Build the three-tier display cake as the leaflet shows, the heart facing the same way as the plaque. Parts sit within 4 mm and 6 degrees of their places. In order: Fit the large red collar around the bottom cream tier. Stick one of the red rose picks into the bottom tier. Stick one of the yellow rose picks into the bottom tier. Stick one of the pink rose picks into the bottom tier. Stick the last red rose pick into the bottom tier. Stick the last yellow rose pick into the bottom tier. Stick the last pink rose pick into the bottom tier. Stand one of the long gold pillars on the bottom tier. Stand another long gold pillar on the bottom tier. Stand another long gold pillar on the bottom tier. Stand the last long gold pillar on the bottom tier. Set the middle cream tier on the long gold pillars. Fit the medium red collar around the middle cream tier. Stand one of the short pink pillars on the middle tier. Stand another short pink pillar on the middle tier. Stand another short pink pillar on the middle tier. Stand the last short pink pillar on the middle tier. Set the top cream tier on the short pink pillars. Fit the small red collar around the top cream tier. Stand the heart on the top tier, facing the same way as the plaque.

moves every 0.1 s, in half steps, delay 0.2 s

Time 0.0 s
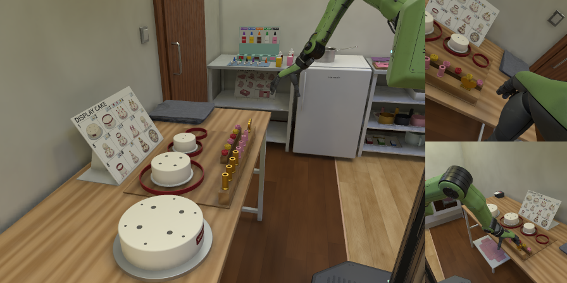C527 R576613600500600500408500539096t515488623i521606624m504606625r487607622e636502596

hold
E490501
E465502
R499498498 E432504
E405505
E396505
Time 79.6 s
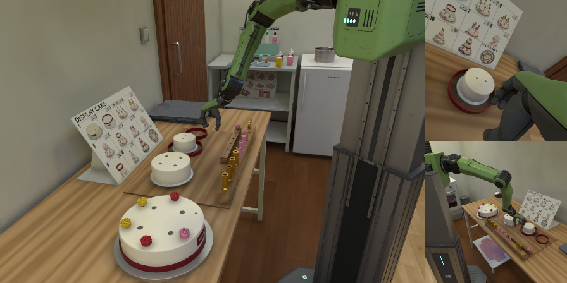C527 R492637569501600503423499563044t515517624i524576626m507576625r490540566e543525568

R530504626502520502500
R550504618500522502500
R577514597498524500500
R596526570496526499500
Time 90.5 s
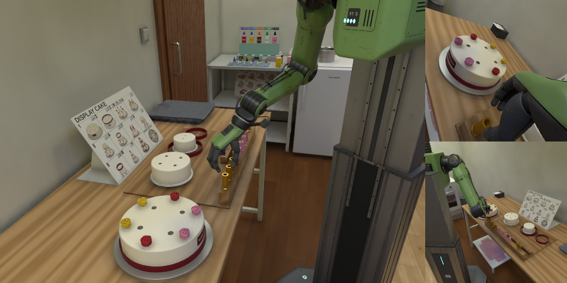C527 R504635477500600500406500465038t515520624i523573625m507573626r490540566e576571539

hold
hold
R496516499t500505500i500496500m500494499
R494530499500498500500
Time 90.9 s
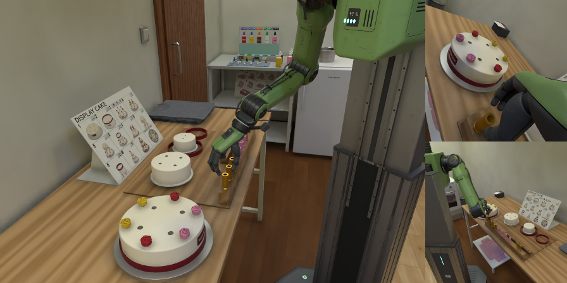C527 R505637477500600500407500464038t515520624i523573625m507573626r490540566e577571538

R496534499t500505500i500496500m500494500
R500528500500498500500t500504500i500496500m500495500
R500516500t500504500i500496500m500495500
Rt500504500i500496500m500495500
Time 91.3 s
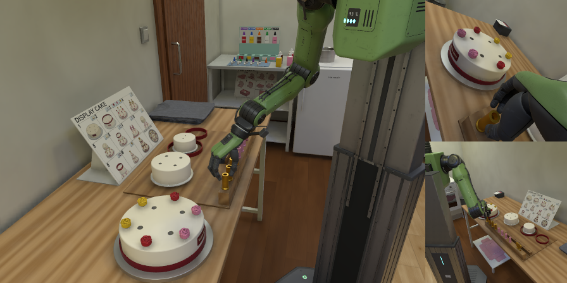C527 R504643477500600500407500464027t515526624i523569625m507567625r490540566e577573536

Rt500504500i500496500m500495500
Rt500504500i500496500m500495500
Rt499500500i500496500m499500500
Ri500496500
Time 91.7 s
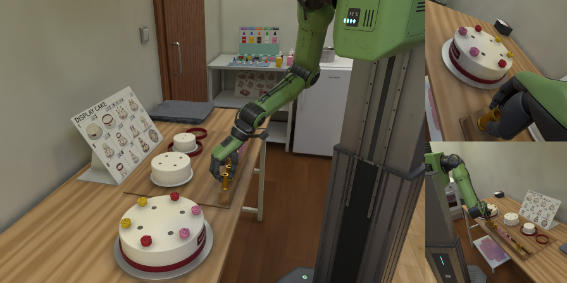C527 R504644477500600500407500463018t516529625i523564625m507561626r490540566e577574535

Ri500495500
Rt501509498i500498499m500495498
Rt502515496i499497498m500493497r500500497
Rt502511498i499499499m500495499
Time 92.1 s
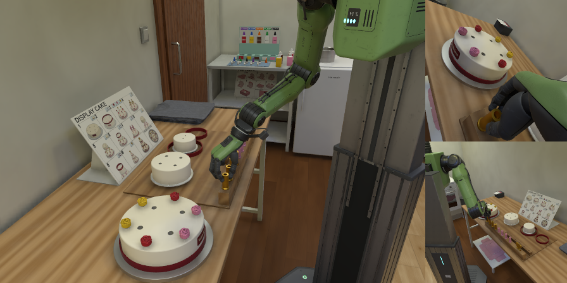C527 R504644477500600500407500463018t514528625i524560626m506561625r490540566e577574535

Rt501510498i499496499r500500497
Rt501511497i499494498m500494498r500500497
Rt501512496m500493497
R500496500r500500497
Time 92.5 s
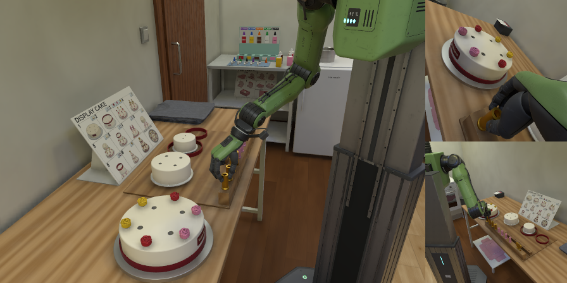C527 R504644477500600500407500463015t516531625i524562625m506560626r490540563e577574535

R500480500t501513496i499494498r500501497
R500462500500502500500
R500446498500504500500m500493497r500501497
R495436493500506500500r500501498
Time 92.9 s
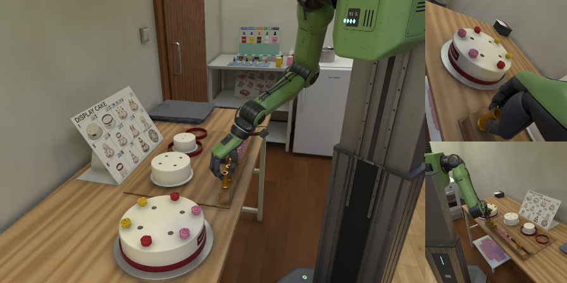C527 R504641477500600500407500463014t516531624i524561625m506560625r490541559e577573536

R475430473500510500500t501514496i499493498r500501498
R450430452500514502500r500501499
R430446433500512500500m499492497
R415466424500510500500t501515496
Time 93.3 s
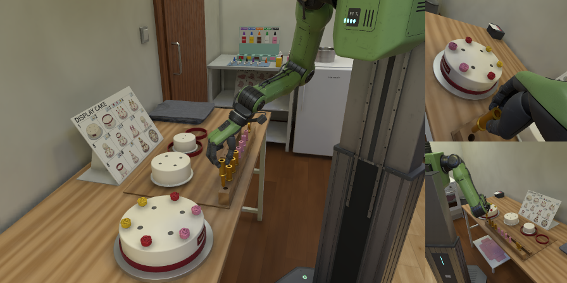C527 R500627473499600500405499469014t516531624i524561625m506560625r490542556e573572538

R407480421
R407484423500500500500
R408484421500496500500t501516494i498492497m500492496
R409482421500494500500
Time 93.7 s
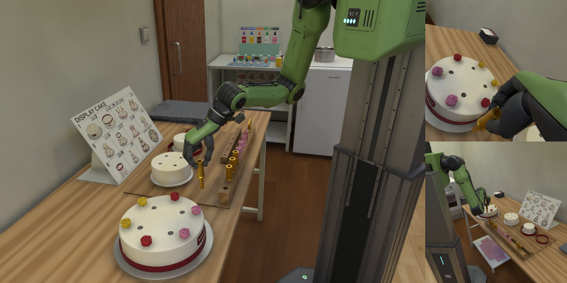C527 R482621457499600500403499475014t516532624i524561625m505559625r490543556e561582518

R409484421500492500500t501516495
R410484419500492500500
R414486420500490500500
R417492425500490502500
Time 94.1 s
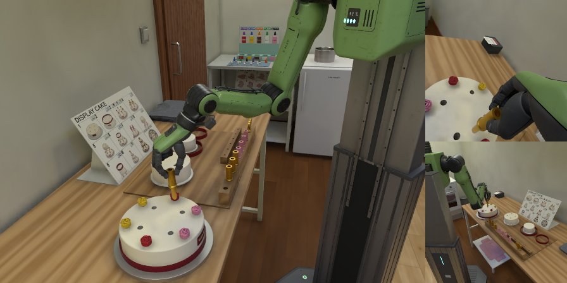C527 R462617440500600500404500470013t516532624i523561625m506559625r490543556e544584496

R429508435500490502500
R448526451500492502500
R471538472500494502500
R488540489
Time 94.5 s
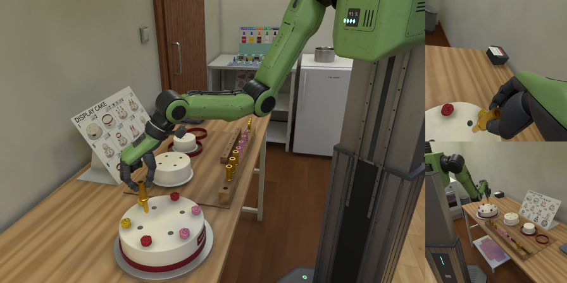C527 R446618425500600501407501463013t516532624i523561625m506559625r490543556e529577478

R498526498
hold
hold
hold
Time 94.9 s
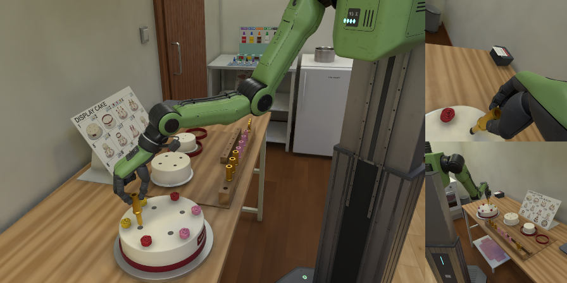C527 R443624422500600500408500462013t516532624i523561625m506559625r490543556e526575474

R500508502500498502500
R500514502499498504500
R503520505499496506500t500516495
R504522503499496506500
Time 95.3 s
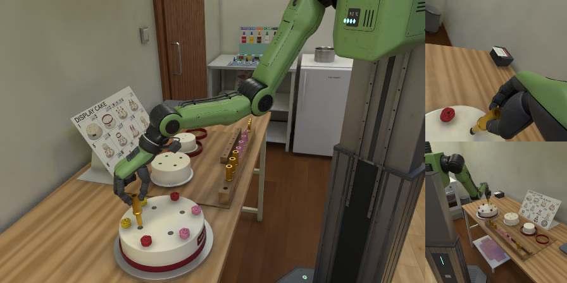C527 R443625423499600500408499461013t516532624i523561625m506559625r490543556e526575474

R502526500499496504500
R500526498
R500528500
R500526500
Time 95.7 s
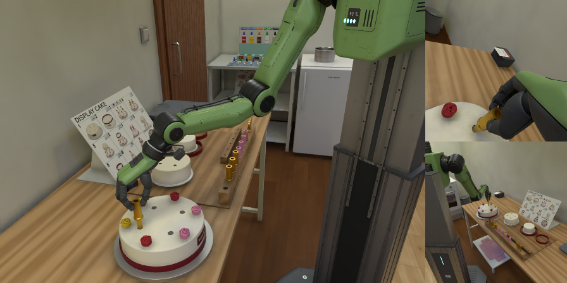C527 R444630423496600499409496459013t515532624i523561625m506559625r490543556e528576475

R500524500
R500520500
R500518500
R500514498
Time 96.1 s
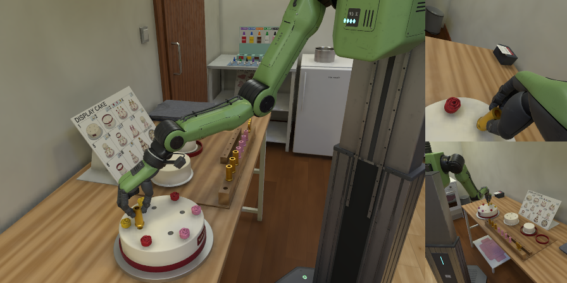C527 R444636423496600499409496458013t515532624i523561625m506559625r490543556e528576474

R500508498500498500500
R500502500
R500502502500500500500
hold
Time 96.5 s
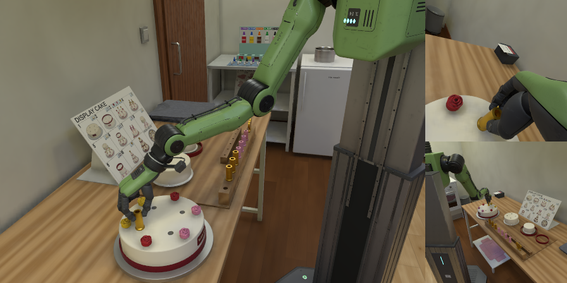C527 R443638423496600499410496458013t515532624i523561625m506559625r490543556e527575474

Rt500512496i499494498m500494497
R502500500t500504499i500498499m500498499
Rt500499500i500501500m500501500
R500498500t500498500i500502500m500502500
Rt500497500i500503500m500503500
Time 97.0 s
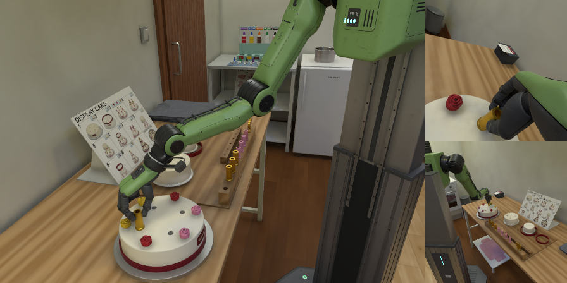C527 R444638423496600499409496458014t515531624i523562625m506559625r490543556e527575474

R500496498t500496500i500504500m500504500
Rt500491500i500510500m500511500r500498504
R500496500t500493500i500507500r500497506
R500494500m501507500r500498508
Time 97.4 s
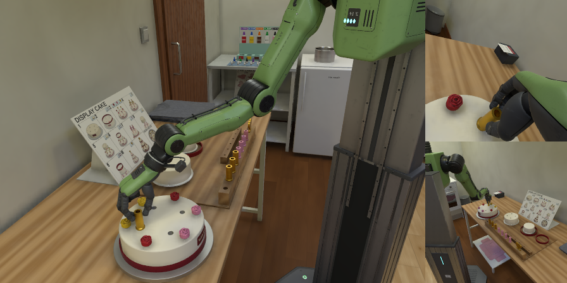C527 R444638423496600499409496458021t515528624i524565625m505563625r490543556e527575474

R500474500
R503454505500502500500r500500504
R516440522500506500500
R536440544500510500500
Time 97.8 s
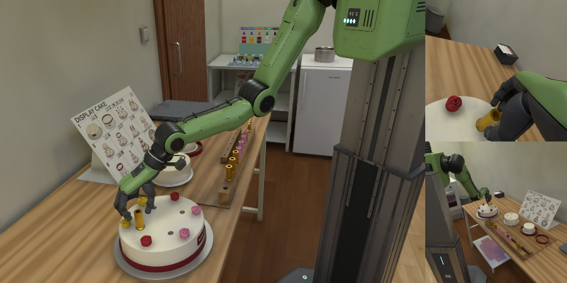C527 R444635423496600499409496458036t515521624i524572625m506572625r490540564e528576474

R560460567500512498500i500501500
R578484582500512498500
R584500590500512498500
R584504590500514498500
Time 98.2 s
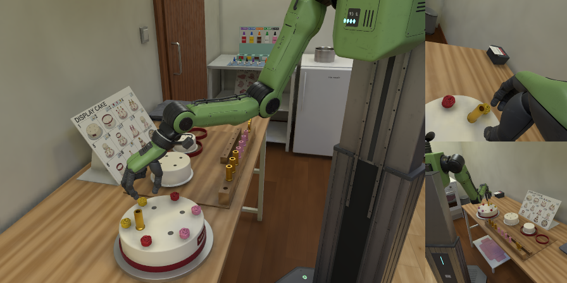C527 R451624431496600499407496464037t515521624i524572625m506573625r490540566e535581484

R585506588500512498500
R585508586500510498500
R587508586500510498500
R587506586500508498500
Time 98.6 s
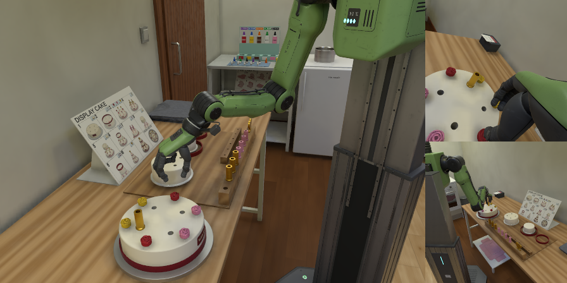C527 R469624450496600499404496472037t515521624i524573625m506573625r490540566e550584505

R587506584500502498500
R587506584502496498500
R586510582502490498500
R583516575501484496500
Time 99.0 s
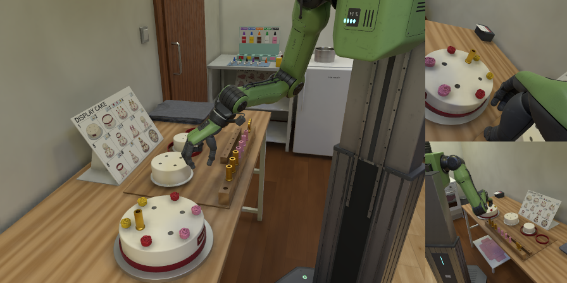C527 R487625469497600499403497477037t515521624i524573625m506573625r490540566e563577529

R569530564501480496500
R549542550501482496500
R530548534500488498500
R515542517500494498500
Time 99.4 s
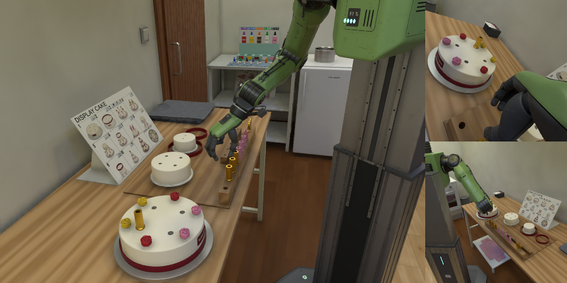C527 R504628485499600500406499467037t515521624i524573625m506573625r490540566e570561551

R505526505500498500500
hold
R500500500
hold
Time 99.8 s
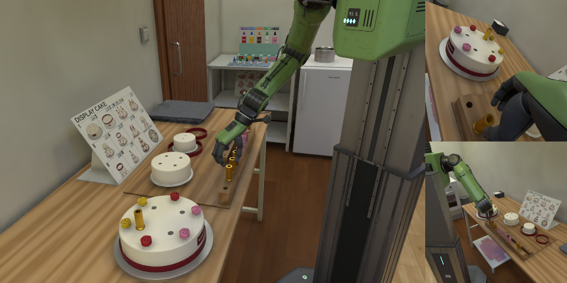C527 R508637490500600500408500461037t515521624i524573625m506573625r490540566e573559553

R500502500t500504500i500497500m500496500
R498516500t500505500i500496500
R498530500500502500500m500496500
R498534500t500504500i500497500m500495500
R500528500t500504500i500497500
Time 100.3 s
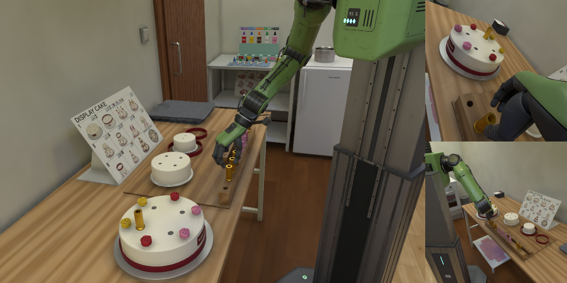C527 R508639490500600500408500461030t515525624i524570625m506569625r490540566e574560552

R500514500i500497500m500495500
R500504500t500504500i500497500m500495500
Rt500504500i500497500m500495500
Ri500497500m500495500
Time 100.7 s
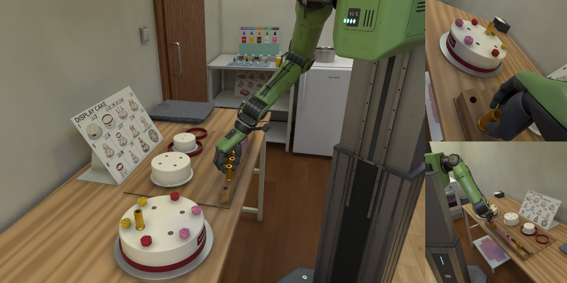C527 R508644490500600500408500462022t515529624i524566625m506564625r490540566e576563548

Rt499499500i500497501m500501500
Ri500497501m500501500
Ri500495500
Ri500493500
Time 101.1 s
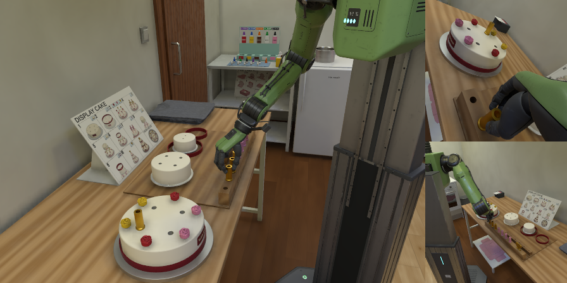C527 R508644490500600500408500462018t515529625i524563626m507562626r490540566e576563548

Rt500502499i500498499m500499499
Rt501509498i499497499m500496499r500500499
Rt502513497i499497498m500495498r500500497
Rt501511497i499495498
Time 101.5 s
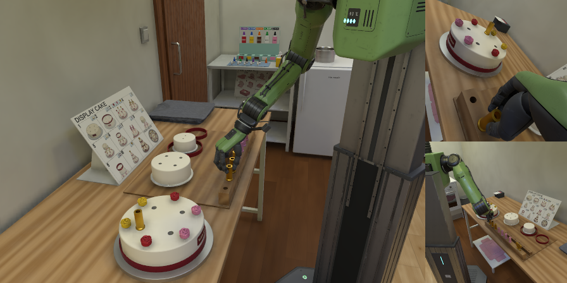C527 R508644490500600500408500462017t515528624i524560626m507562625r490540566e576563548

Rt501511497i499494498m499495498r500500497
R500496500t501511497i499493498r500500497
R500480500
R498462500r500500497
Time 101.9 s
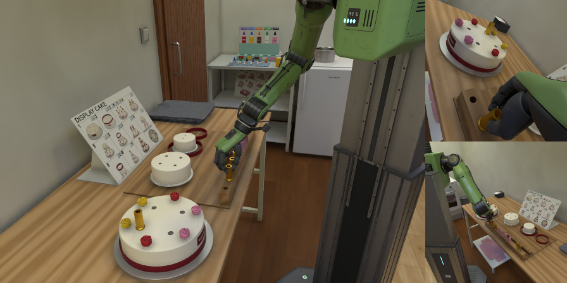C527 R508644490500600500408500462015t515531624i524560625m506561625r490540562e576563548

R498446498
R496436489502502500500m500495498r500501497
R485428462502510500500
R468428435500516502500
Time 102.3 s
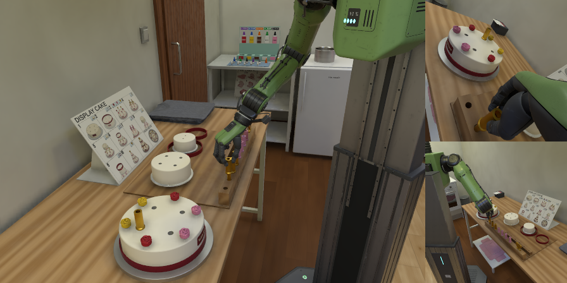C527 R507635490500600500408500462014t515531624i524560625m506561625r490540559e573559553

R452446411499518504500r500501499
R438466398500514502500
R433480393498504500500
R433484395500496498500r500501499
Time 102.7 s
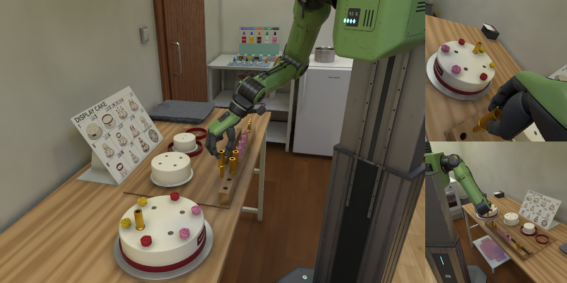C527 R499622475499600500404499472014t515531624i524560625m506561625r490542557e570567545

R433484395500490498500
R433484393500486500500
R436484392500482500500t501513496m500494497
R438484392500480500500t501515496i498492497m500493497
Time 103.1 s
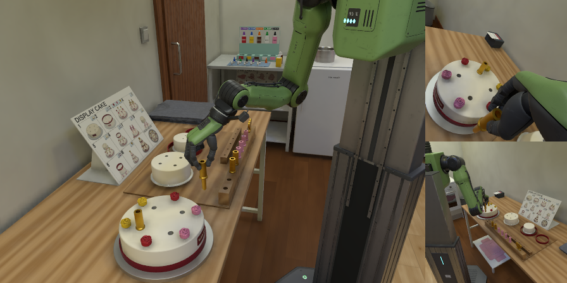C527 R485619453500600500405500469014t515531624i524560625m506561625r490543556e562583514

R440488392500478502500t501516495m500492497
R445494397500480502500
R455508410498482502500
R467524428500486502500
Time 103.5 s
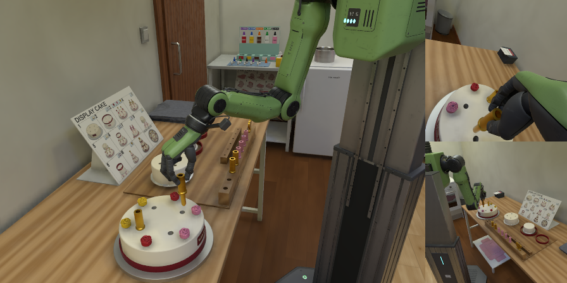C527 R472616430500600500411500455014t515531624i524560625m506560625r490543556e550585489

R482538458500492500500
R493540482500496500500
R498526498
R500510500t501511497i499494498m500495498
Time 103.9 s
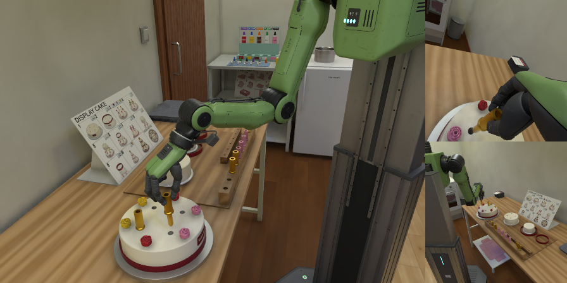C527 R465622417501600500415501447014t515531624i524560625m506560625r490543556e542582475

hold
hold
R502506500
R502512500
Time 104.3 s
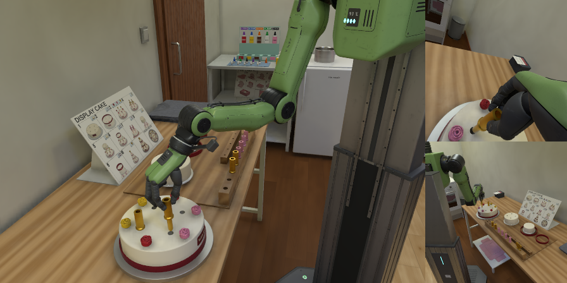C527 R465624417500600500416500446014t515531624i524560625m507561625r490543556e542582475

R502520500
R500522498
R500524498
R500524500
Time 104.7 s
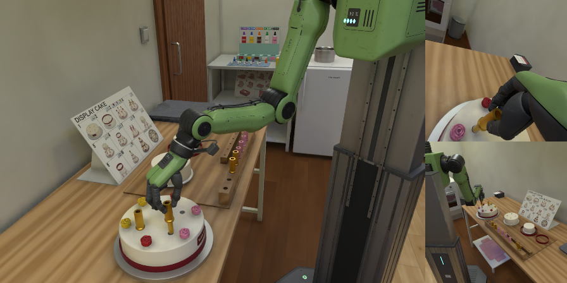C527 R465627417500600500416500446014t515531624i524560625m507561625r490543556e543582475

R502526500
R502526500
R500524500500498500500
R500522500
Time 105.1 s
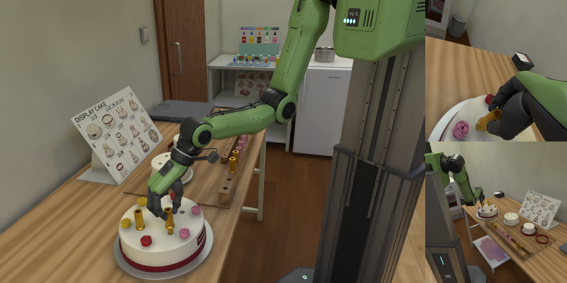C527 R465633417500600500416500446014t515531624i524560625m507561625r490543556e543582475

R500518498
R500514498
hold
hold
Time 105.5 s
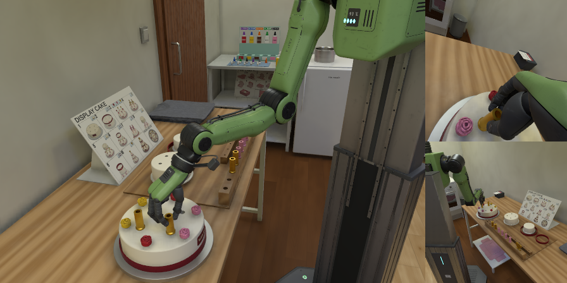C527 R465637416500600500416500446014t515531624i524560625m507561625r490543556e543582475

hold
Rt501508498i499496499m499496498
R500498500t500503499i500499499m500498499
Rt500499500i500501500m500501500
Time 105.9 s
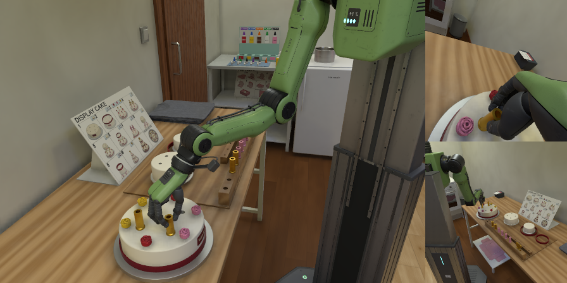C527 R465638416500600500416500446014t515531624i524560625m507561625r490543556e543582475

R500496500t500498500i500502500m501502500
Rt500497500i500503500m500503500
R500496500t500496500i500504500m500504500
Rt500491500i500511500m500510500r500498504
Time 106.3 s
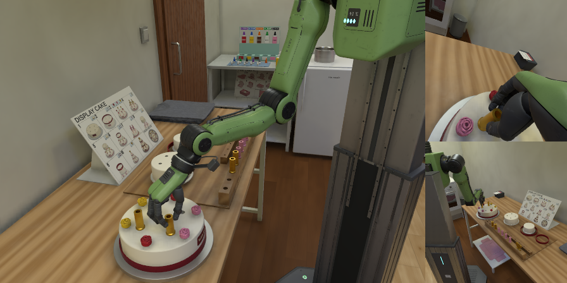C527 R465637416500600500416500446018t515529624i524562625m507562625r490543556e543582475

R500494500t500494500r500497506
R502474502m500506500r500497507
R503454507500502500500r500499506
R515444527500506500500r500501504
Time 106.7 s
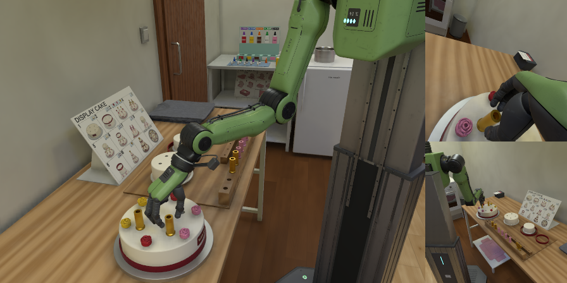C527 R465636416500600500416500446036t514521624i524572625m507572625r490540560e543582475

R528448552500510500500
R540472575500514500500
R551498585500514500500r500500501
R554512590500514500500
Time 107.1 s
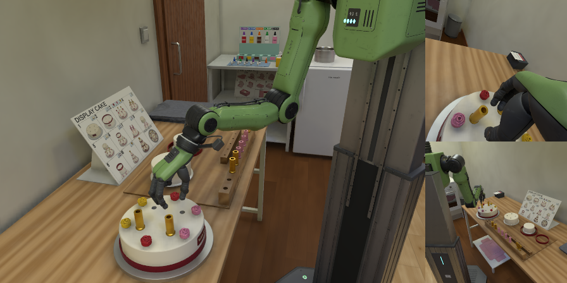C527 R469625424500600500413500450037t514521624i524573625m507573625r490540565e546584480

R554516588500514500500
R554516588500514500500
R554518588500512500500
R554518588500510500500
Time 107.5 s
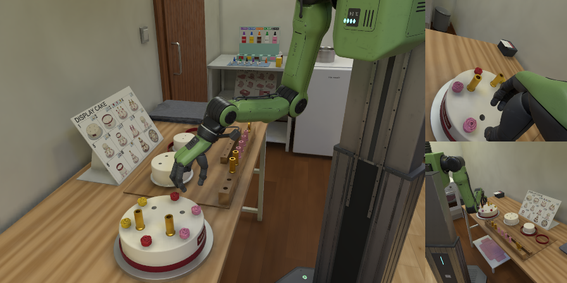C527 R481627443500600499408499460037t514521624i524573625m507573625r490540566e558586498

R554516586500510498500
R554516586
R554518586502504500500
R551518581502500500500
